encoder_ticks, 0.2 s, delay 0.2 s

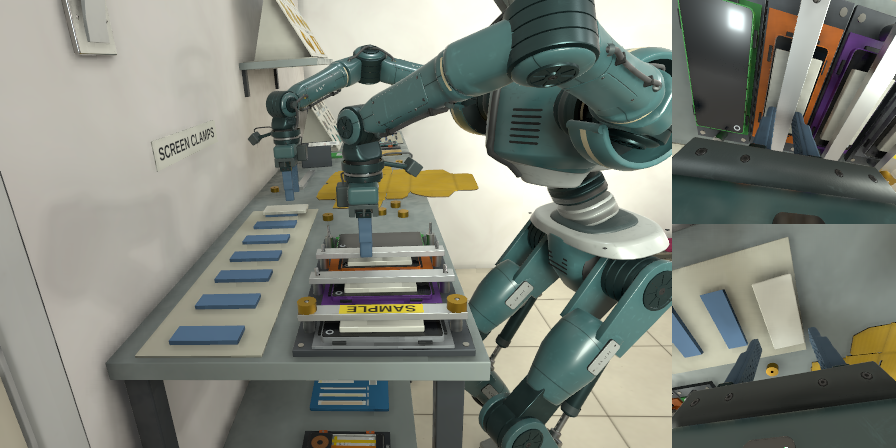R joints 114 39 -125 82 -68 75 51, 535 -266 58, -1 0 -100, -29 -96 0, 66. L joints 114 27 -121 100 -70 68 47, 453 107 45, 0 -1 -100, 29 96 -1, 23. Torso joints 297. Base. Camera 639 795 343, -18 -92 -34, -97 22 -7
3343,2494,625,2977,1273,2900,2623,66,3349,2355,675,3191,1246,2822,2581,23,297,0,0,2048

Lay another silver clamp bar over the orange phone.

3316,2483,627,2943,1270,2890,2597,66,3350,2355,675,3192,1245,2822,2582,9,297,0,0,2048
